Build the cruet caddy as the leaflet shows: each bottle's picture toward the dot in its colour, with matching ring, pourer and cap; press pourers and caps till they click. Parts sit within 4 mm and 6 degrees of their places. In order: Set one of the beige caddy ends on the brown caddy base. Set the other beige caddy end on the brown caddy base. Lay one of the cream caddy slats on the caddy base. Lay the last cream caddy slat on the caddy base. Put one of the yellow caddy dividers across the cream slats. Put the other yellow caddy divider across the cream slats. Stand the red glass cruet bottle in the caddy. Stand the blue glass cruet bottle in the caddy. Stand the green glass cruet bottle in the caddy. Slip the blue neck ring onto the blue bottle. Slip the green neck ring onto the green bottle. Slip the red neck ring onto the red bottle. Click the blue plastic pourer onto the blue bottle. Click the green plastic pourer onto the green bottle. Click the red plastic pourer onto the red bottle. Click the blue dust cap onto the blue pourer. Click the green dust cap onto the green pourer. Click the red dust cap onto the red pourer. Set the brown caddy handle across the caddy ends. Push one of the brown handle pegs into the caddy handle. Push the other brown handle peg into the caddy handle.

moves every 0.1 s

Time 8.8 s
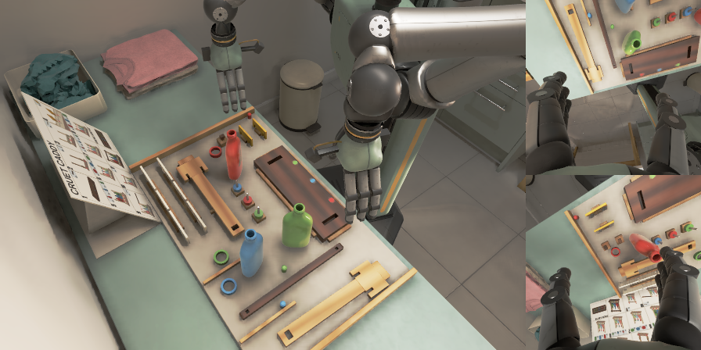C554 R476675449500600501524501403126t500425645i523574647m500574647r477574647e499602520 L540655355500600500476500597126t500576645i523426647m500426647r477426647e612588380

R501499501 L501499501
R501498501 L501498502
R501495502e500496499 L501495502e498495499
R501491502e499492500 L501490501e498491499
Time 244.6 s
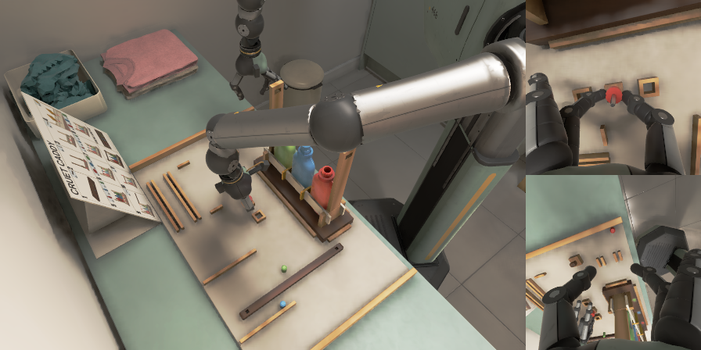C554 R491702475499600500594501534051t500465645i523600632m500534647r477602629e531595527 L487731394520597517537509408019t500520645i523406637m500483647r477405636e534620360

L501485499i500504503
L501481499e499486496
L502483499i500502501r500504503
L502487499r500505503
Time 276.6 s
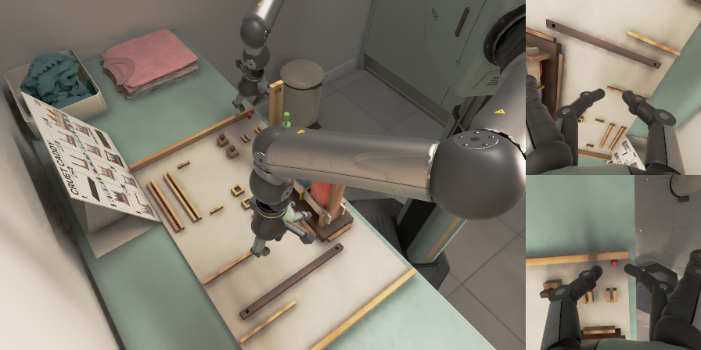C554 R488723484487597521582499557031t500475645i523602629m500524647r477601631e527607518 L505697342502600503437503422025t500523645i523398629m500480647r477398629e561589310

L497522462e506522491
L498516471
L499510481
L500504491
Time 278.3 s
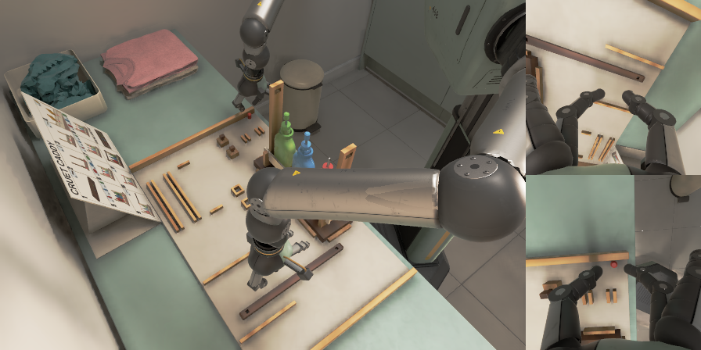C554 R488723484487597521582499557030t500475645i523602629m500523647r477600631e527607518 L503705327501600502437502422025t500523645i523398629m500480647r477398629e563596307

R501507500t500503500i500499501m500495499r500501499
R502513500t500501500i500501500m500499500r500502498
R502518500
R501519501t500503499i500499501m500495499r500502498
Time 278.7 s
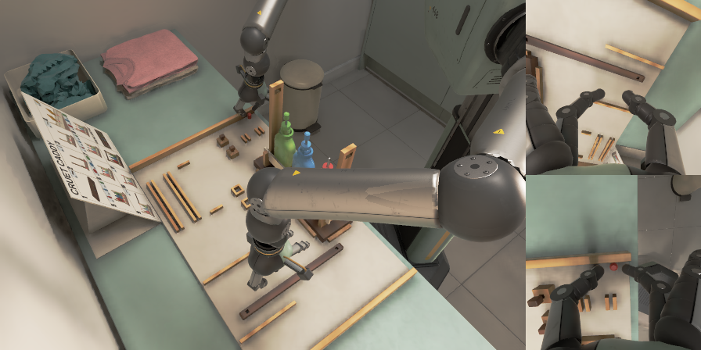C554 R488730484487597521582498557026t500477645i523602629m500520646r477599632e527611516 L503705327501600502437502422025t500523645i523398629m500480647r477398629e563596307

R501516501t500501500i500499500m500499500r500503497
R501510501t500504500i500501499m500496500
R501505501m500497501
R501501500t500504500m500496500
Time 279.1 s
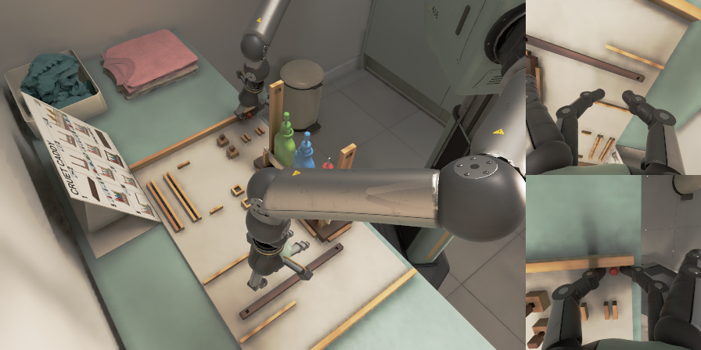C554 R488734484487597521582498557018t500480644i523601631m500516647r477599632e527614515 L503705327501600502437502422025t500523645i523398629m500480647r477398629e563596307

Rt500504500i500502498m500495500
Rt500504500m500495500
Rt500504500m500495500
Rt500504500m500495500
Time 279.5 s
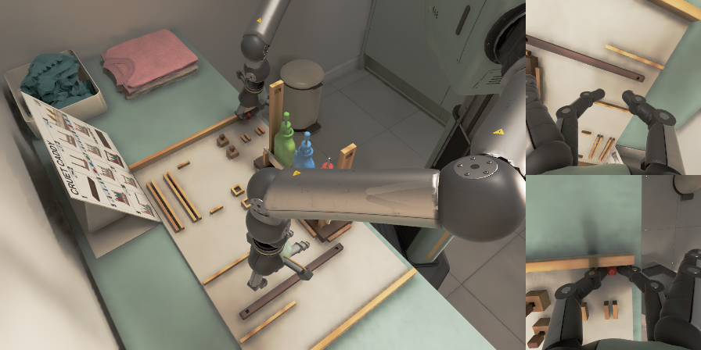C554 R488734484487597521582499557011t500483645i523600632m500512647r477599632e527614515 L503705327501600502437502422025t500523645i523398629m500480647r477398629e563596307

Rt500501500m500497499
R501496502t500504498i500501499m500492496r500502498
R501491502t500507497i500497502m500488494r500498501
R501485500t500508496i500494505m500488494r500495504
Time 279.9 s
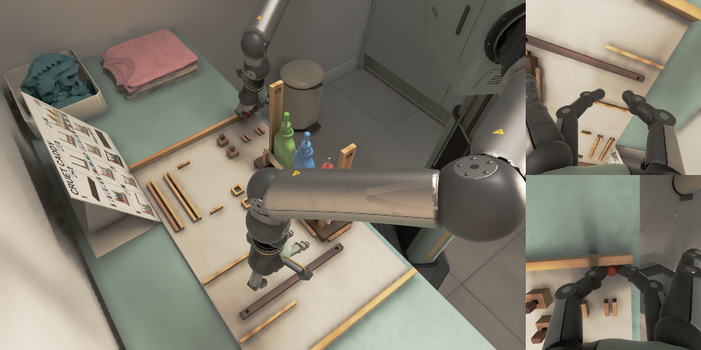C554 R488731484487597521582499557009t500484645i523596635m500510646r477596635e527613516 L503705327501600502437502422025t500523645i523398629m500480647r477398629e563596307

R501482500t500505498i500494505m500493497r500495504
R501483501t500503499m500497499
R501488501i500499500r500501499
R501494501i500501499m500495498
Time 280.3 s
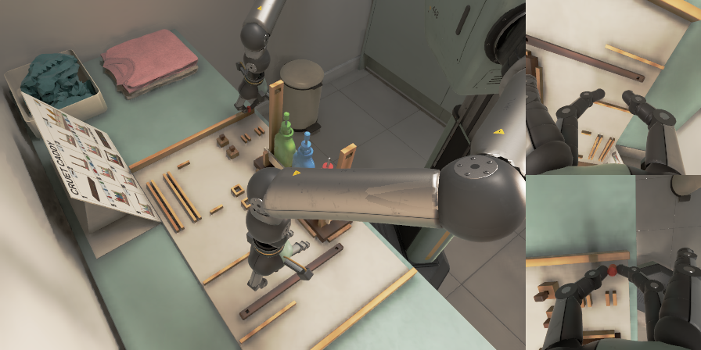C554 R488725484487597521582499557010t500484644i523592638m500511646r477592638e527609518 L503705327501600502437502422025t500523645i523398629m500480647r477398629e563596307

Ri500501499
Ri500498501r500503498
hold
R501498501
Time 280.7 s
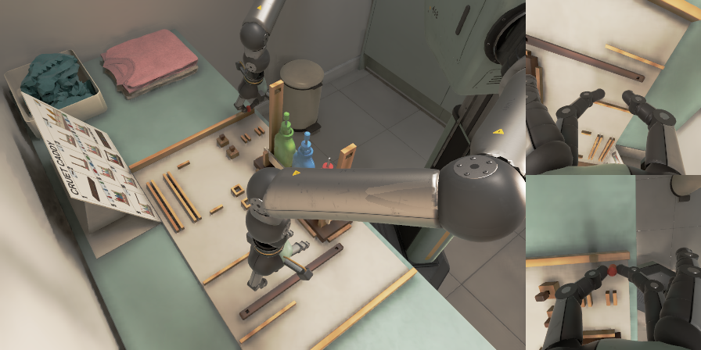C554 R488725484487597521582498557010t500484644i523590639m500511646r477593637e527609518 L503705327501600502437502422025t500523645i523398629m500480647r477398629e563596307

R501493501i500498501
R502486500
R502476500500499500500
R504467499500497499500
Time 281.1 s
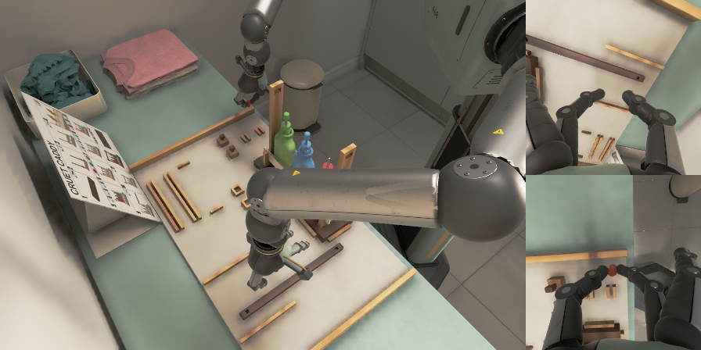C554 R488717484487597521581499558010t500484644i523588639m500511646r477594637e528605519 L503705327501600502437502422025t500523645i523398629m500480647r477398629e563596307

R509461495499493498500
R517459490499488496500
R526461484499482495500t500504499i500498501m500493498e503471503
R533465478499476495500t500505498i500496503m500492497r500498501e503473501
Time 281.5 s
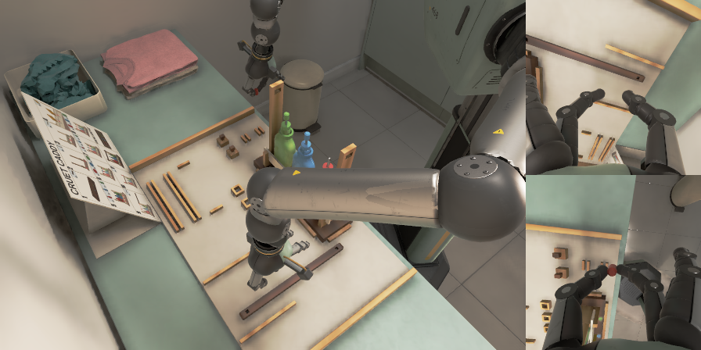C554 R497700478488598516566496575010t500484644i523588640m500511646r477594637e529593523 L503705327501600502437502422025t500523645i523398629m500480647r477398629e563596306

R538468474498473494500t500506498i500494504m500491496r500497502
R540469472498472494500t500507498i500493503m500490496r500497502
R541470472498471495500t500507497i500496502m500489495r500495503
R541471471497470495500i500497501r500495503
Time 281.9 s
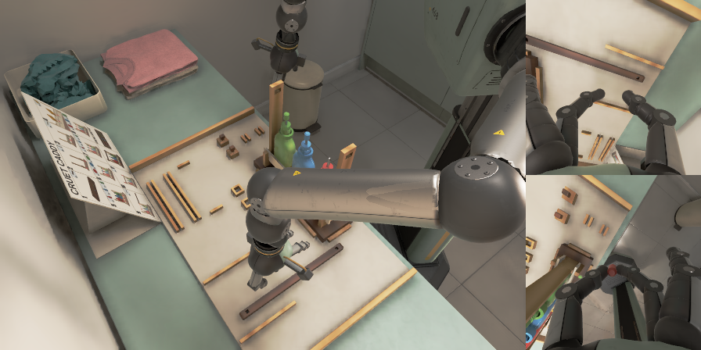C554 R511689467489599510534494594009t500484644i523581644m500511646r477590639e531584523 L503705327501600502437502422025t500523645i523398629m500480647r477398629e563596306

R541474469497470495500i500497501r500495503
R540477466497471496500r500495503
R537482462496471497500
R536485458496470497500e495489473
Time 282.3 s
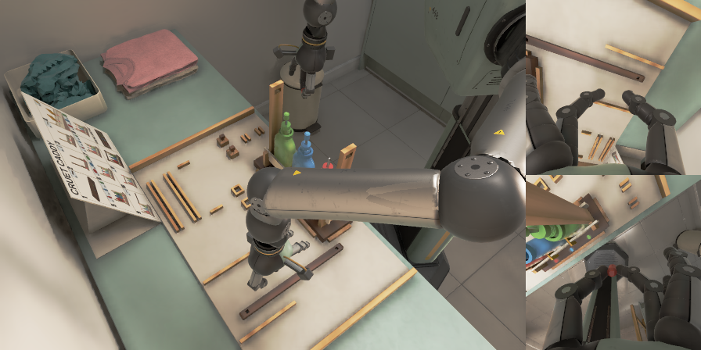C554 R528679451492600501489498599009t500484644i523578645m500511646r477584643e530578517 L503705327501600502437502422025t500523645i523398629m500480647r477398629e563596307

R533488456496470498500e495489467
R529489454495471499500t500506498m500490496r500499501
R522489453495471500500t500507498m500489495
R514488450495471501500r500499500
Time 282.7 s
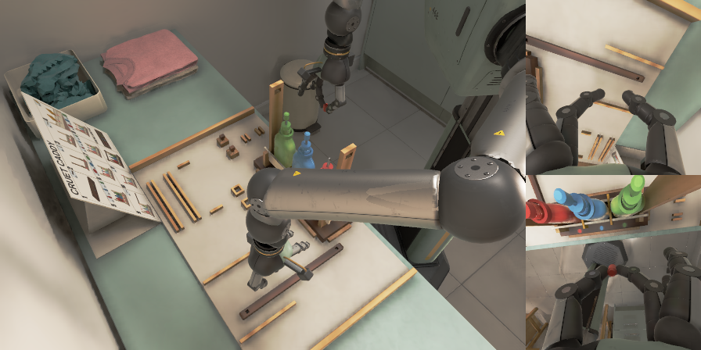C554 R540674430495600492447504584009t500484644i523578645m500511646r477583643e528574502 L503705327501600502437502422025t500523645i523398629m500480647r477398629e563596307

R506486448495471501500r500502498
R500485447495471501500r500502498
R497486447494471503500r500499500
R497487448494472503500r500496502
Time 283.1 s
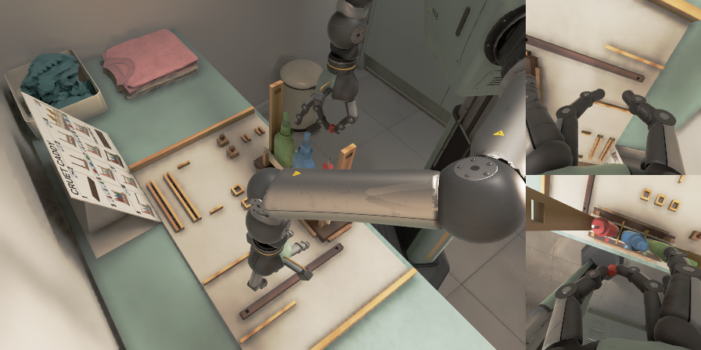C554 R540668403498599483413507548009t500484644i523578645m500511646r477583643e528572486 L503706327501600502437502422025t500523645i523398629m500480647r477398629e563596307

R497492456495475503500r500495502
R497498464495479504500
R499505476496485503500r500497501
R500509488497491502500
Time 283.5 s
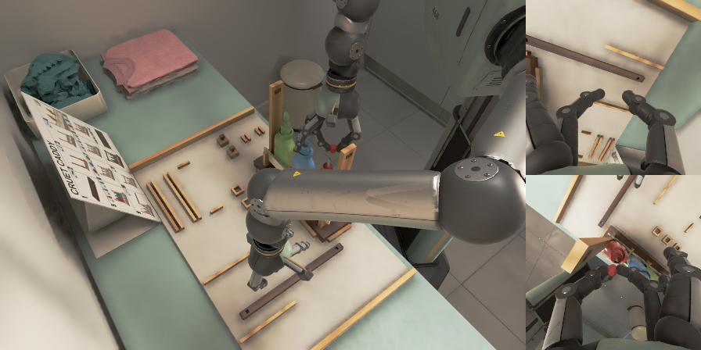C554 R539668389500597478402505521009t500484644i523578645m500511646r477578645e530572475 L503705327501600502437502422025t500523645i523398629m500480647r477398629e563596307

R500509496498495501500t500506498m500491497
R500507501t500503499i500501500m500495498r500501500
R501503501t500502499i500505498m500496499r500504498
Ri500507497r500507497
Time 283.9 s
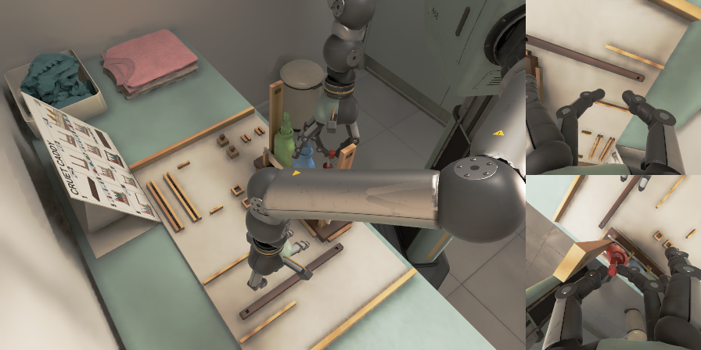C554 R538671388500597477402505518010t500484644i523581644m500511647r477580644e529574474 L503705327501600502437502422025t500523645i523398629m500480647r477398629e563596307

Ri500507497r500507497
Ri500505497r500506497
hold
R500500502500500501500
R500501503500500502500
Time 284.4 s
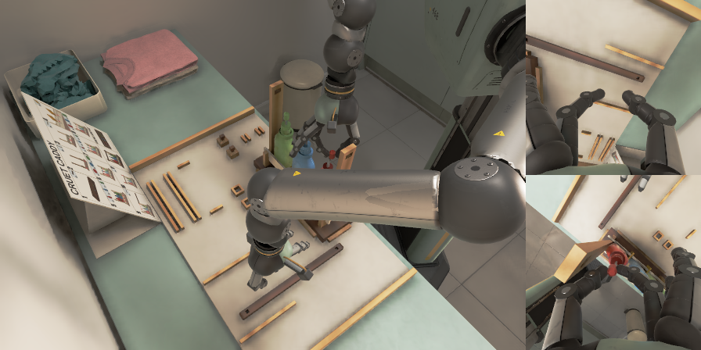C554 R538671388500597477402504519010t500483644i523586641m500511647r477587641e529574474 L503705327501600502437502422025t500523645i523398629m500480647r477398629e563596307

R500501503501500502500
R500501502501499502500i500501499r500501499
R500502502
R501503502
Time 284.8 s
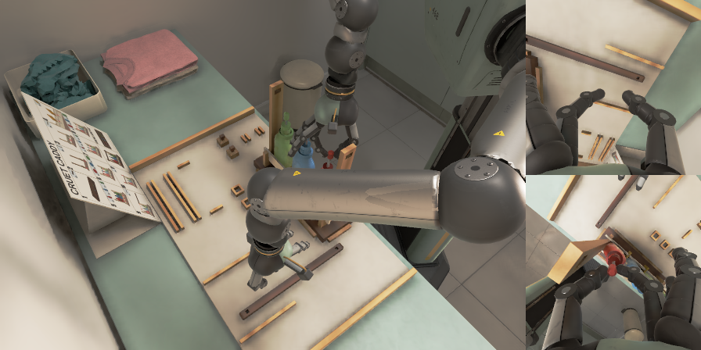C554 R538672388498597478402502518010t500483644i523587640m500511647r477588640e530574473 L503705327501600502437502422025t500523645i523398629m500480647r477398629e563596307

R501504501
R501504501
R500504501
R501503501
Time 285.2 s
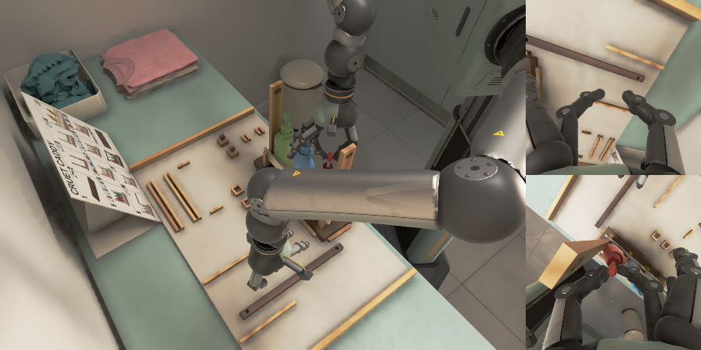C554 R538673389498597478402502518010t500483644i523587639m500511647r477588640e529575473 L503705327501600502437502422025t500523645i523398629m500480647r477398629e563596307

R501502502
R501500502
hold
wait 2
Rt500504499m500493497
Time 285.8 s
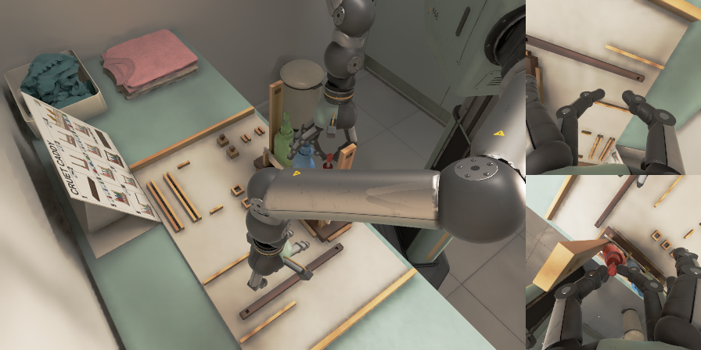C554 R538674389498597478402502518010t500483644i523587639m500511647r477588640e529576473 L503705327501600502437502422025t500523645i523398629m500480647r477398629e563596307

Rt500505498i500498502m500491496r500496502
R502499501500501500500t500506498i500497502r500494503
Ri500495503r500494503
R501500501i500493504r500495503
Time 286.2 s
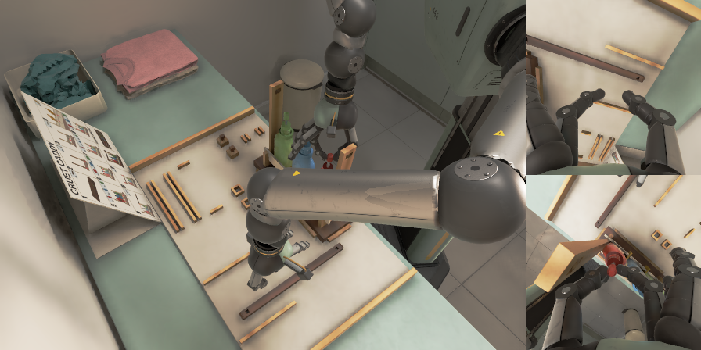C554 R538674389497597478402502519009t500484644i523585641m500511646r477583642e529576472 L503705327501600502437502422025t500523645i523398629m500480647r477398629e563596307

R501501501i500494503r500496502
R501503501i500495502r500496502
R501504501
R501504501
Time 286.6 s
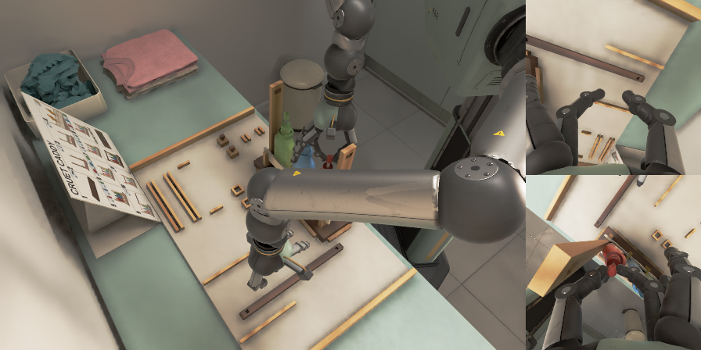C554 R538675388498597478402502518009t500484644i523579644m500511646r477579644e529576472 L503705327501600502437502422025t500523645i523398629m500480647r477398629e563596307

Rt500507498m500490496
Rt500508497m500488495
Rt500509497m500486494
Rt500511496m500484493
Rt500512496m500482492
Rt500513495m500480491
Rt500510496m500484493
R501500502t500503499m500495498
R501499502t500499500m500501500
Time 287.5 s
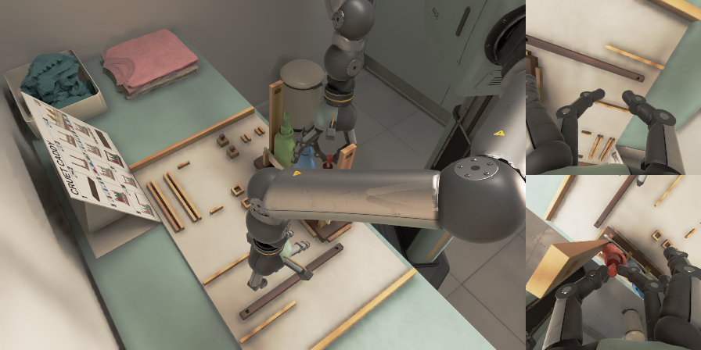C554 R538676388498597478402502518010t500484644i523578645m500512646r477578644e529577472 L503705327501600502437502422025t500523645i523398629m500480647r477398629e563596307

hold
Rt500499500
Rt500499500m500501500
R501499501t500497500i500502499m500503500r500502499
R501495501t500493500i500509496m500508500r500509496
R501488501i500513493r500516491
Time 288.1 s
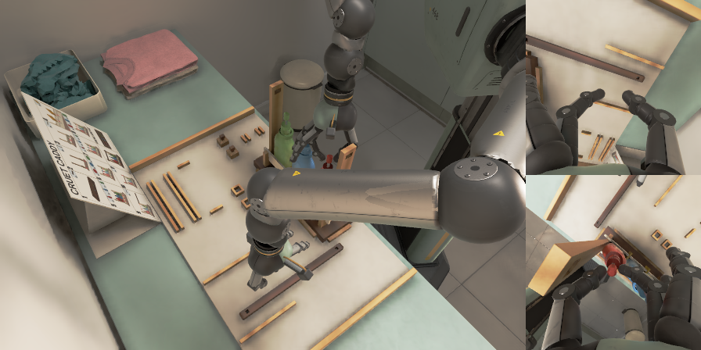C554 R537674389497597478402502519020t500479644i523583642m500517646r477584642e529576472 L503705327501600502437502422025t500523645i523398629m500480647r477398629e563596307

R502477501t500496500i500517490r500516490
R502466501t500499500i500515490r500513491
R501456502t500501500r500510493e508474508
R501450502i500506495r500506495e511470508
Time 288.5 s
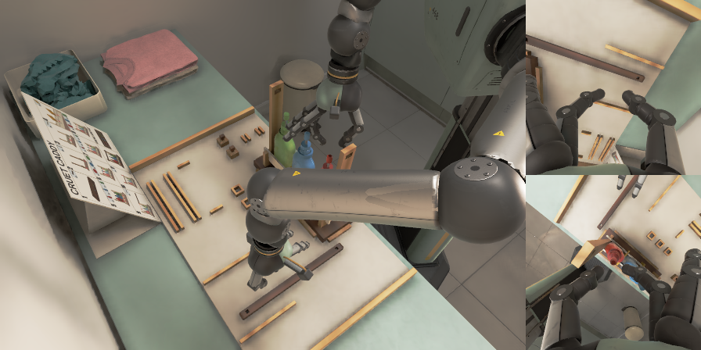C554 R538661389497597477402502519025t500477644i523599633m500520646r477599632e532568475 L503705327501600502437502422025t500523645i523398629m500480647r477398629e563596307

R502450501r500503497
R502454501i500502498r500502498
R501463501r500503498
R500472501i500501499
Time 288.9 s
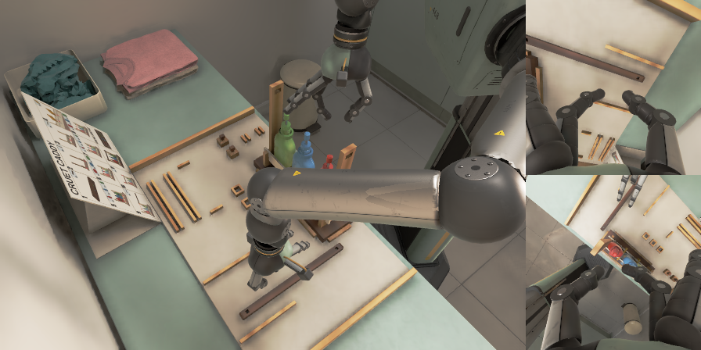C554 R538642389497597477402501519025t500478644i523602630m500520646r477600632e536557478 L503705327501600502437502422025t500523645i523398629m500480647r477398629e563596307

R501483501r500503497
R501490501
R501495501r500501499
hold
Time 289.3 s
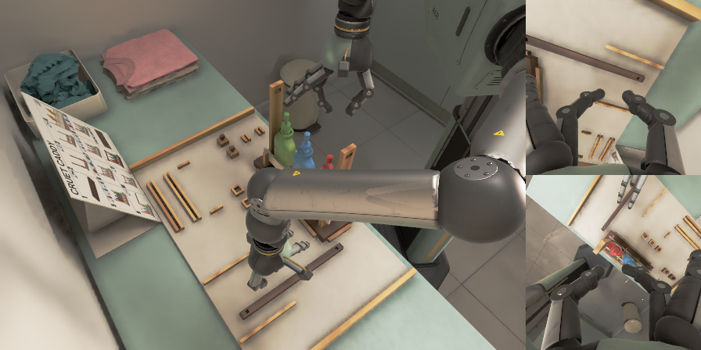C554 R538637388497597478402502519025t500478644i523602629m500520646r477603629e538554479 L503705327501600502437502422025t500523645i523398629m500480647r477398629e563596307

hold
B500500503
B500500513
B500500528
B500501542
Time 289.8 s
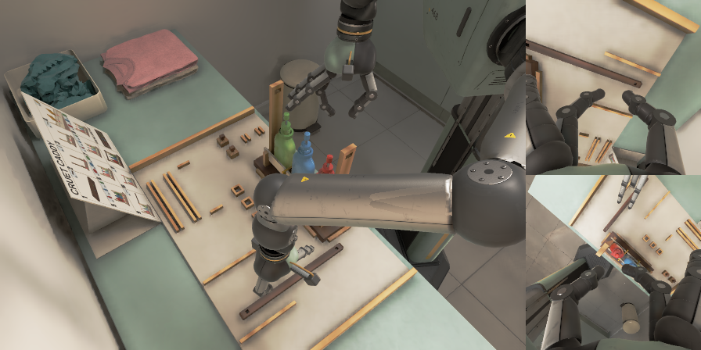C554 R539637385498597477401502515025t500478644i523602629m500520646r477603629e536554474 L508705322501600502440502420025t500523645i523398629m500480647r477398629e569596304

B500501553
R502499500 B500501562
B500501568
B500501572
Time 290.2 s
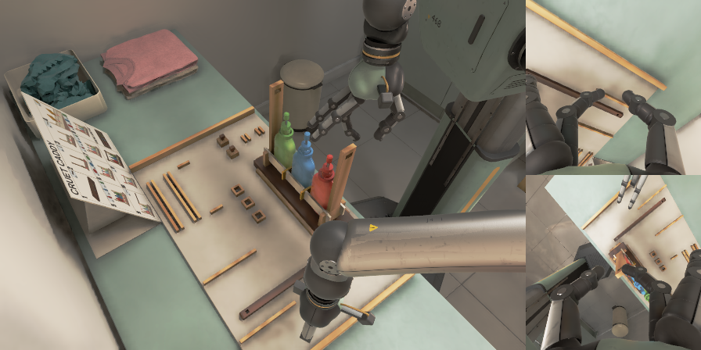C554 R550637368502597478400502496025t500478644i523602629m500520646r477603629e531554456 L530706301501600502456502410025t500523645i523398629m500480647r477398629e593596294

B499500573
B499500569
B500501563
B500501554
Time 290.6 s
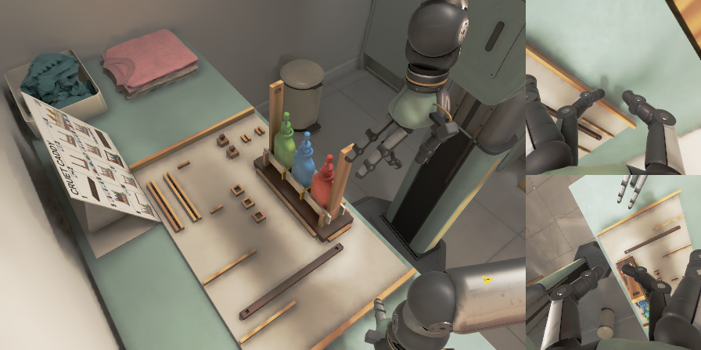C554 R566637353507597479403502475025t500478644i523602629m500520646r477603629e528554434 L561705283500600502476502403025t500523645i523398629m500480647r477398629e624596289

B500501543
B500500530
B500500515
hold
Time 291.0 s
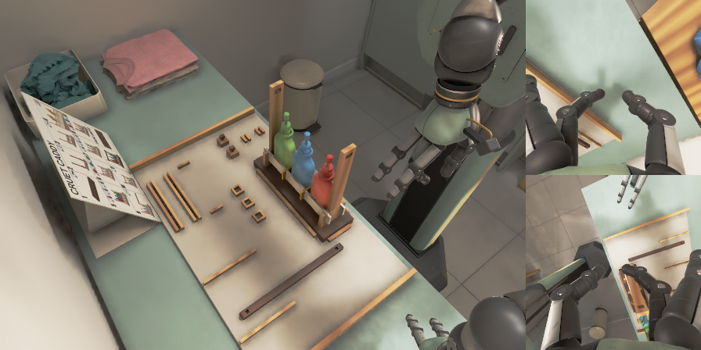C554 R574637346509597480406502466025t500478644i523602629m500520646r477603629e529554424 L576706276500600502485502401025t500523645i523398629m500480647r477398629e638596289

hold
hold
hold
hold
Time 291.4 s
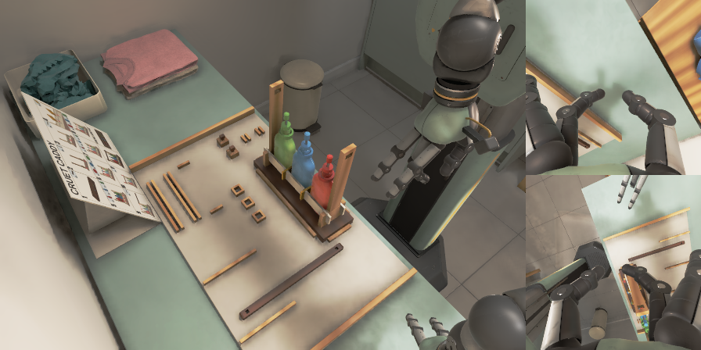C554 R574637347509597479406502466025t500478644i523602629m500520646r477603629e529554424 L575705276500600502485502401025t500523645i523398629m500480647r477398629e638596289

hold
hold
hold
Lm500499500
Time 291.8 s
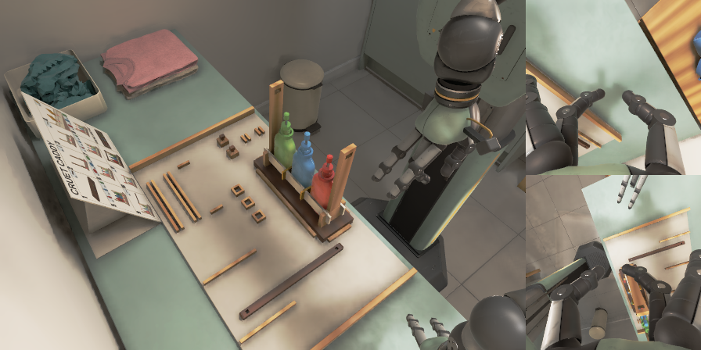C554 R574637346509597479406502466025t500478644i523602629m500520646r477603629e529554424 L576705276500600502485502401025t500523645i523398629m500480647r477398629e638596289

Lt500509504i500504504m500491503r500504504
Lt500527505i500513510m500473504r500514510
Lt500541503i500523515m500462502r500522514
Lt500544497i500524514m500461498r500522513
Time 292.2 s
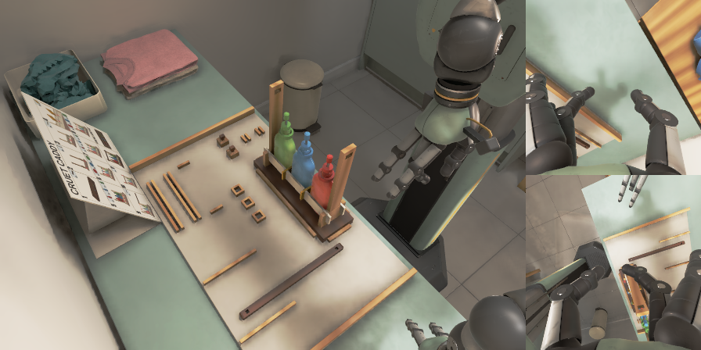C554 R574637346509597479406502466025t500478644i523602629m500520646r477603629e529554424 L576705276500600502485502401055t500536649i523405635m500463651r477406636e638596289

Lt500532495m500473496r500516508
Lt500519495m500482496
hold
hold
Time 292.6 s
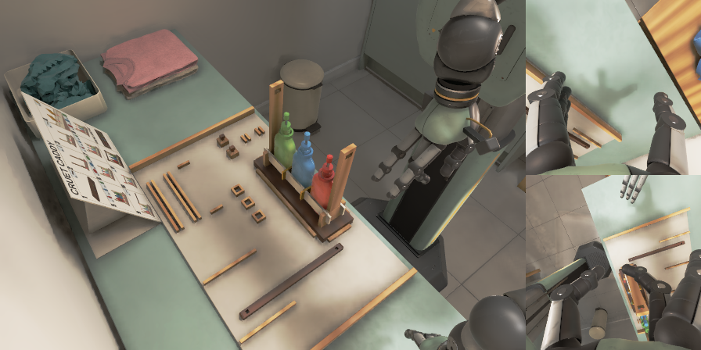C554 R574637346509597479406502466025t500478644i523602629m500520646r477603629e529554424 L576705276500600502485502401126t500573646i523425646m500429647r477425646e638596289

R495501506500503500500 L499499506500499500500t500500499i500503500m500501499r500503500
R488503511501506499500 L497500511500497500500t500496499i500507500m500506500r500506500
R478505518502510498500 L494501519500495500500t500492500i500509500m500509500r500509500
R469507524503514498500 L491502526500493501500t500490500i500510500m500510500r500510500
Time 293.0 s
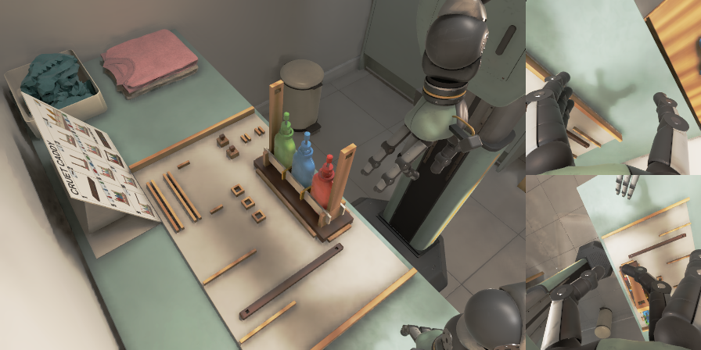C554 R571638349509598480404503472025t500478644i523602629m500520646r477603629e525556428 L575706279500600502488502401123t500572645i523431647m500431647r477430647e637597289

R460509531504518498500 L488504532500491501500t500490500i500510500m500510500r500510500
R455510534505521498500 L487504536500490500500t500492500i500510500m500510500r500510500
R454511535505522498500 L487504538500490500500t500494500i500511500m500511500r500511500
R454512535505522498500 L487504537500490501500t500494499i500511500m500511500r500511500
